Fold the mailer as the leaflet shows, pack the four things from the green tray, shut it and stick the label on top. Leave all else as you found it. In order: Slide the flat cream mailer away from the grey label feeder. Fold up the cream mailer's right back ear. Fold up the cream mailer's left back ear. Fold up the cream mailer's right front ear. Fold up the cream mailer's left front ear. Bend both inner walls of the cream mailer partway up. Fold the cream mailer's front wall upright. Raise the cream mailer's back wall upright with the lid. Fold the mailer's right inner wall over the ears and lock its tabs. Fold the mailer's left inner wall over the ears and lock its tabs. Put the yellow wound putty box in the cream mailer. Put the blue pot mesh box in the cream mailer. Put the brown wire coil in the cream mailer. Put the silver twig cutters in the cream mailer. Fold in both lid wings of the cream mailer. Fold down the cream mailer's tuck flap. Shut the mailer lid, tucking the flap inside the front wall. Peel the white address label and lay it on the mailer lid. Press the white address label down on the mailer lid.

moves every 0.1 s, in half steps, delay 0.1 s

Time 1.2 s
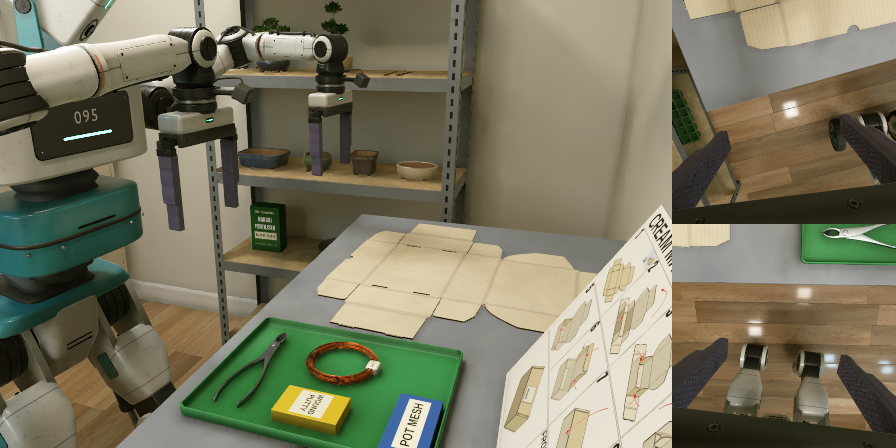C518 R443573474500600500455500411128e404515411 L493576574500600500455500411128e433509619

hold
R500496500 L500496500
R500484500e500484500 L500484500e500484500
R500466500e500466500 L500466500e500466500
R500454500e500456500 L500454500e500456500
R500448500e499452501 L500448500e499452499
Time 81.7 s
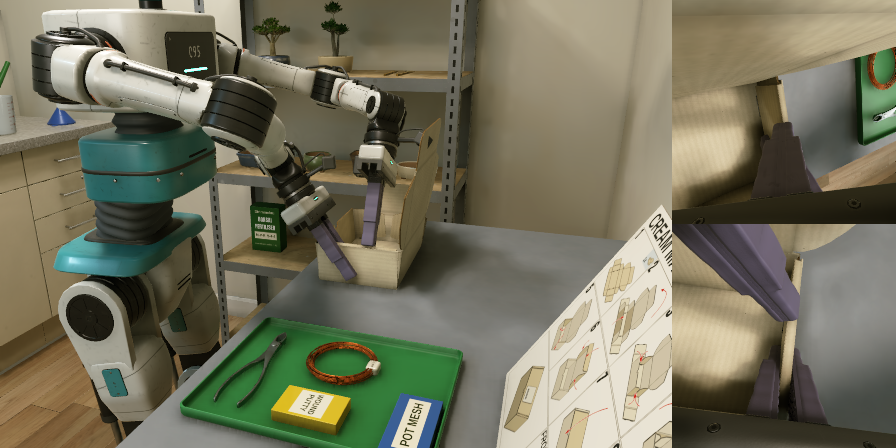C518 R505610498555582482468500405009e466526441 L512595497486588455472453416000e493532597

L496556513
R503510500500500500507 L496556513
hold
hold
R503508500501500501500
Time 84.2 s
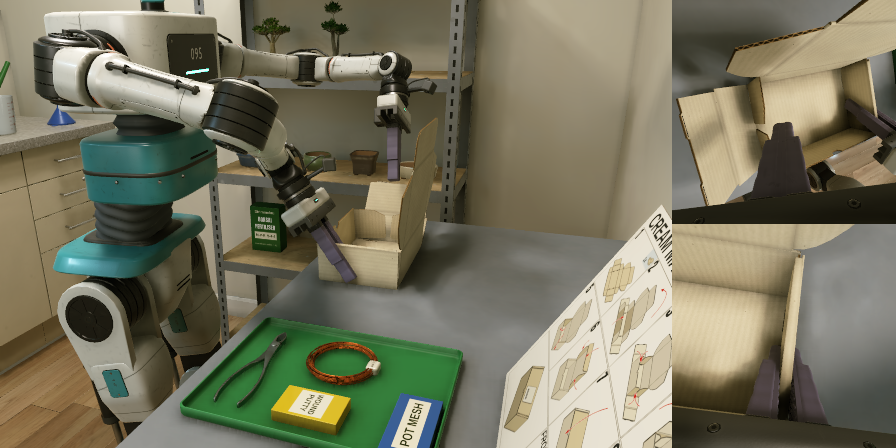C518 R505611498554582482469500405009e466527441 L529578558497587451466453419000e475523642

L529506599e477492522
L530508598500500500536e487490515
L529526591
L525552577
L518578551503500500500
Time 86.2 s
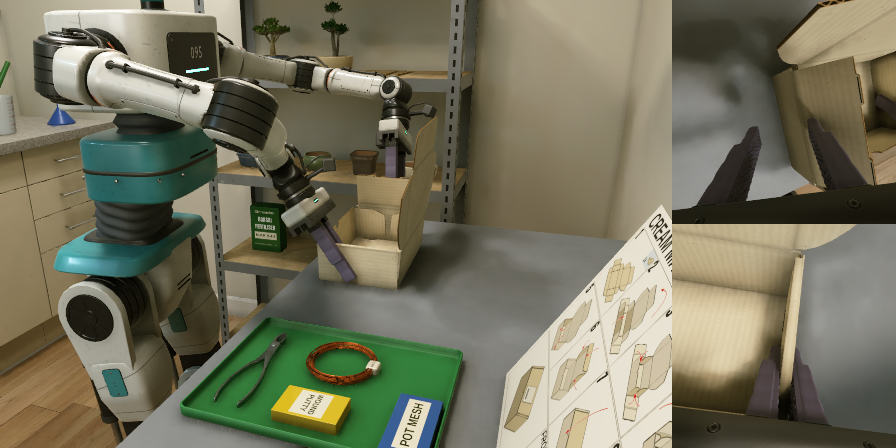C518 R505611498554582482469500405009e466527441 L529591560497587452466454418055e474527642

L487528458500500500500
L490544472503500497495e508510488
L492548485509498487500
L494542495517494475490
L494536500521492471500
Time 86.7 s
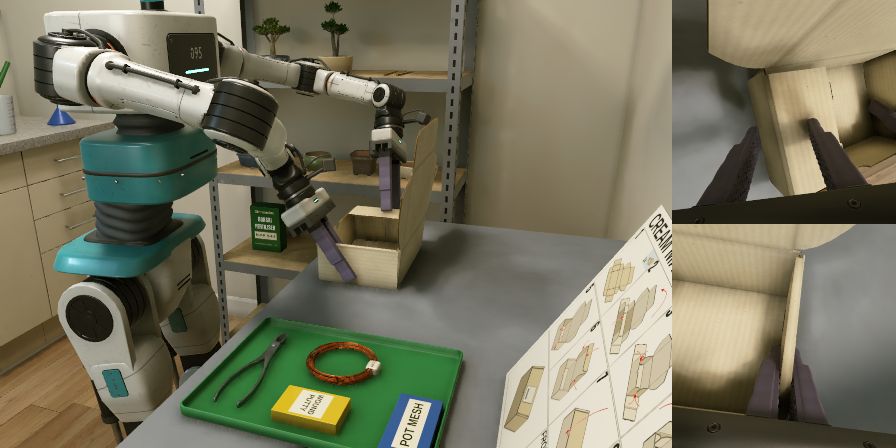C518 R505611498554582482468500405009e466527441 L526597550502589454464458416056e477528638

L494534503521492471489
L493530505523492472500
L492524506524490470500
L490522505524488470500
L493520505520486472496
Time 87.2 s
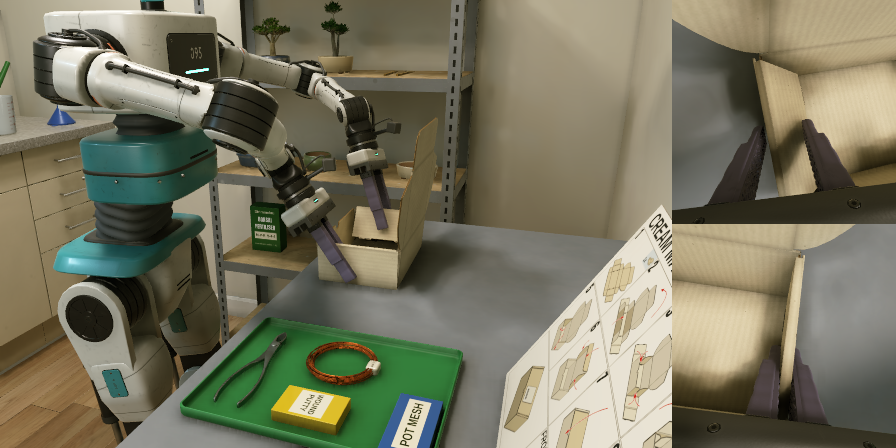C518 R505611498554582482469500405009e466527441 L525604550527592472463483409043e477530637

L496520504509490473500
L496522504497496473493
L499518507493500481500
L500512506497502489487
L505504507500500494500
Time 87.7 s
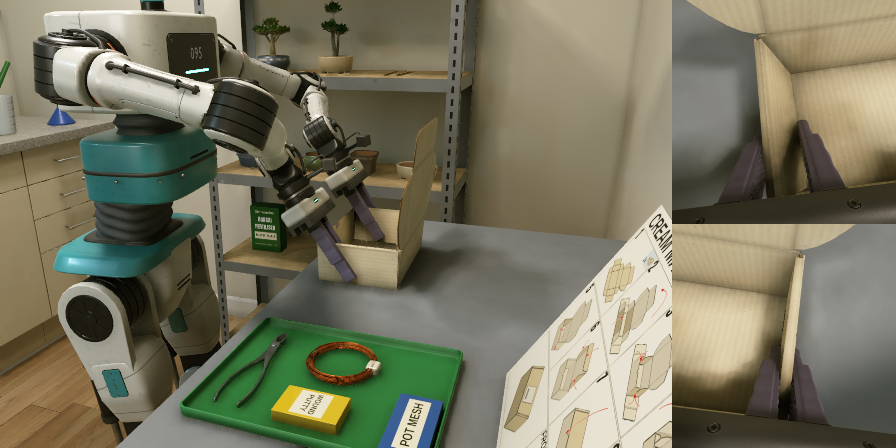C518 R505611498554582482469500405009e466527441 L522609551553583482469499405033e476537636

L502498504499500499490
L503496508500500500490
L503496506500502500495
hold
L501496501
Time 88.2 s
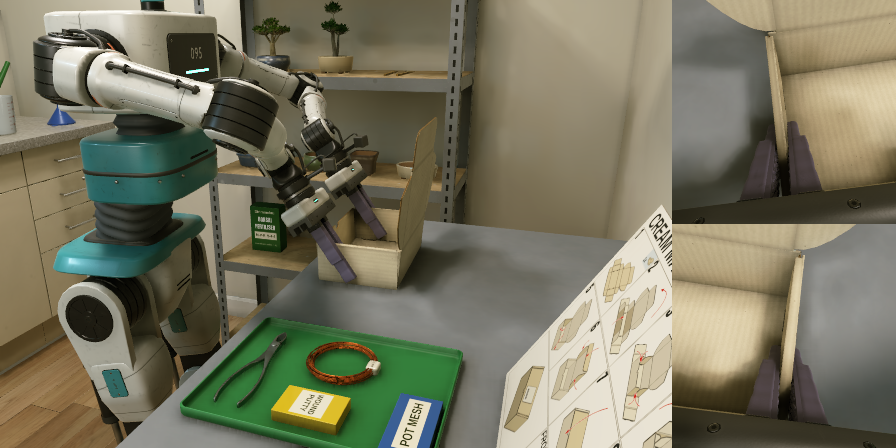C518 R505611498554582482469500405009e466527441 L523610554555582481468500405009e474537638

hold
L500498500499500501495
L500500500499500501495
hold
L500502500
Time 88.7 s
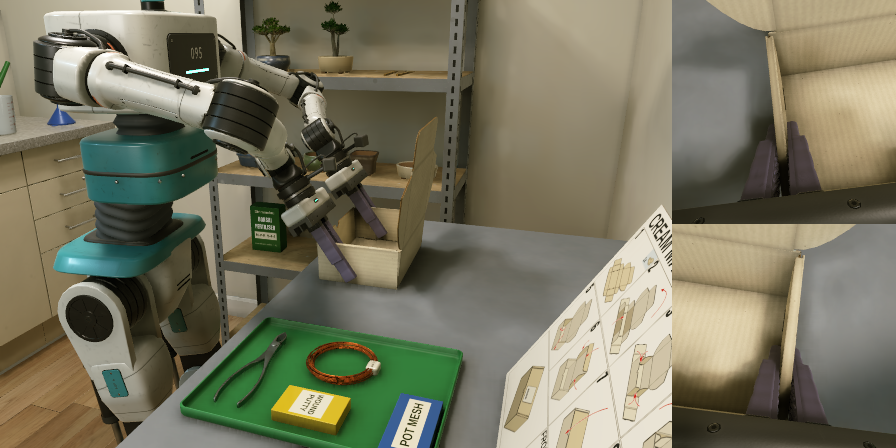C518 R505611498554582483469501405009e466527441 L523609554555582482469501405009e474537638

L500506500
hold
L500502500
hold
hold
R500502500500500500521
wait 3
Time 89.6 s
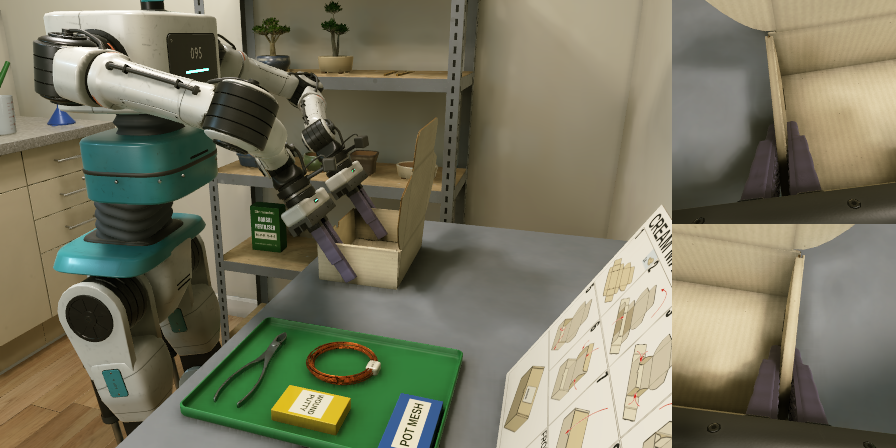C518 R505611498554582482468500405009e466527441 L523610554555582482468500405009e474537638

hold
hold
R497478500504498504500e498478487 L500500500
R492438503513496509500e490454464 L500494500
R485410505518496513500e482438446 L500492500
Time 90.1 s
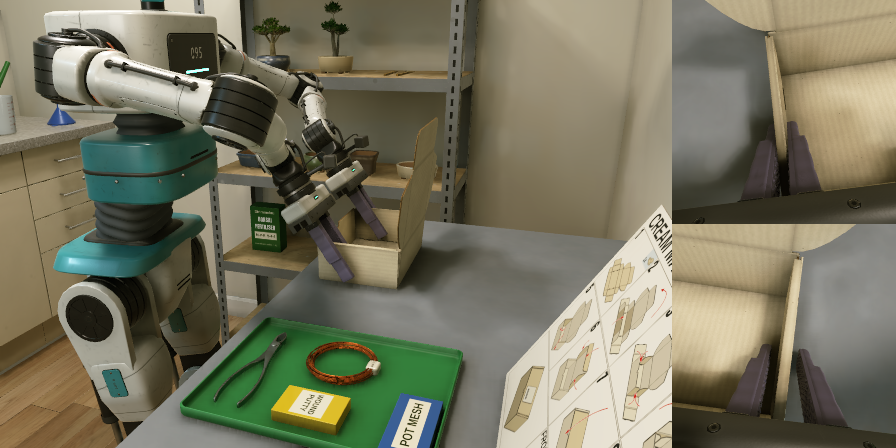C518 R504610498553583483469501405030e466525440 L524610554555582482468500405009e474537638

R482402505521496516500e475440445
R489410515521496516500e476448454 L500496500
R501424528522494517500e482462473
R519448544525494520500e494480489 L501500496
R543476557528494520500e503502508 L505500486
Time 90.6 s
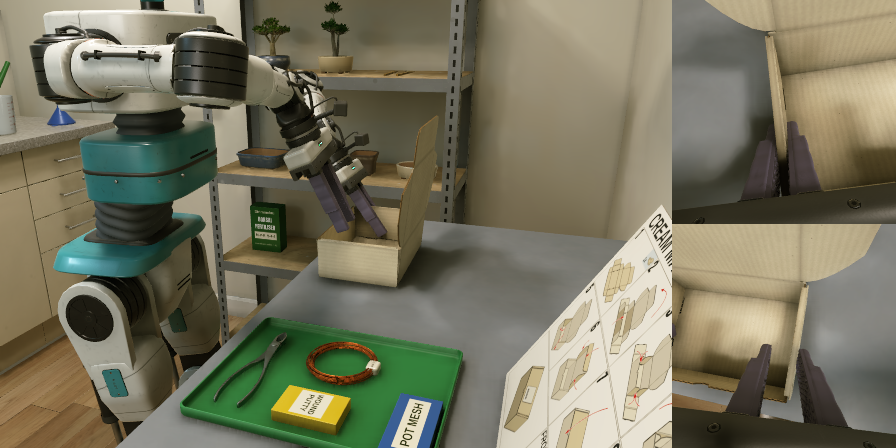C518 R502585503540592505472517405030e460511428 L523609554554582482469500405009e474536638

R560496559526494518470 L507498471
R566504552525494517500 L511500461
R567502542523496516500 L516496450e528508458
R567506533520496513500 L517498443e531506450
R568510532518496510500 L516500444e527508449
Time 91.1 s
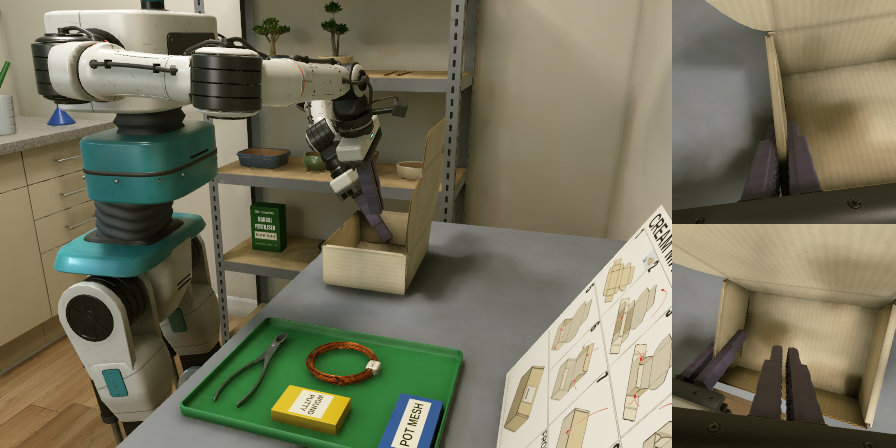C518 R519583517522593528472534410000e464515433 L526609544554582482469500405009e479538631

R567514533515496511500 L514500448e522510455
R561524539513498509500 L513498455e516508461
R555542547510498507500 L510498468e510504474
R540548539 L505498483
R518542519501500499500 L501500493
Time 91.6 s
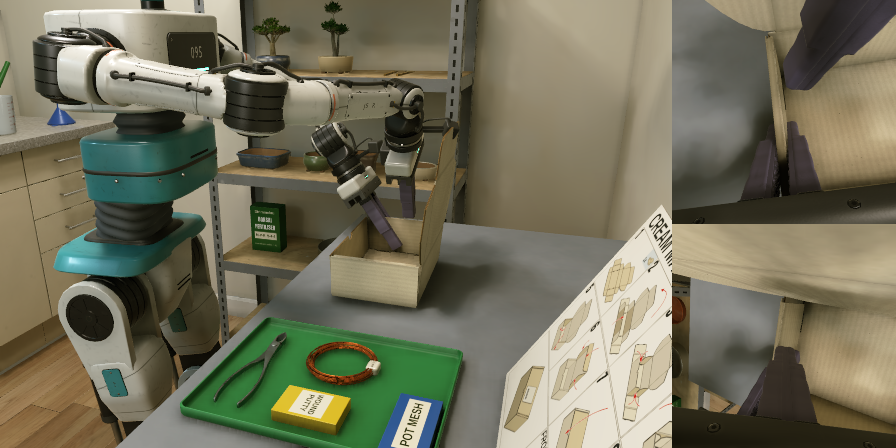C518 R535590528512591540472542414000e470523449 L530609532554582482469500405009e485540619

R501538501
R494546489
R492552488
R492552488
hold
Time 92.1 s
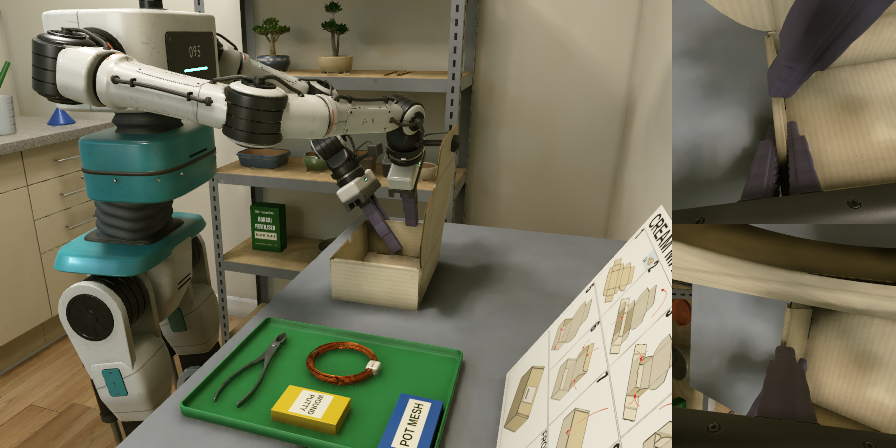C518 R536594530514589544473546416000e470527452 L530610532555582482469500405009e485541618

hold
hold
hold
L501490496499500501507
L501492496
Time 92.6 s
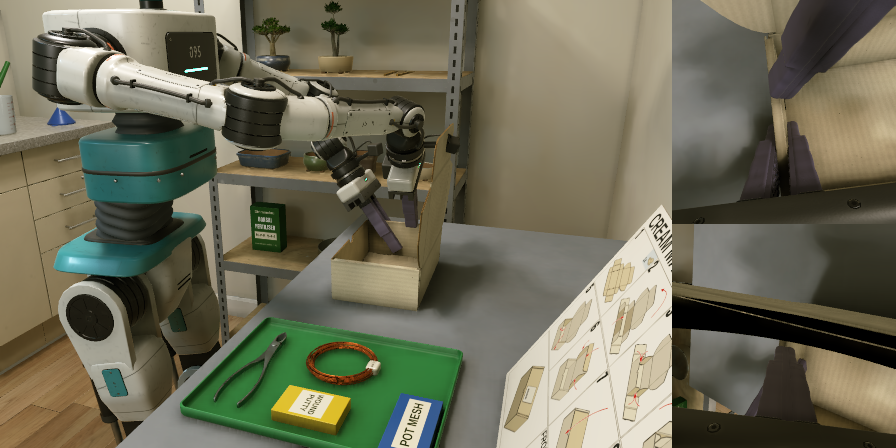C518 R536595529514589544473546416000e469528451 L530610532555582482469500405009e485541618

R492552488
R492556488
R492556488
hold
hold
R496520496 L501488496
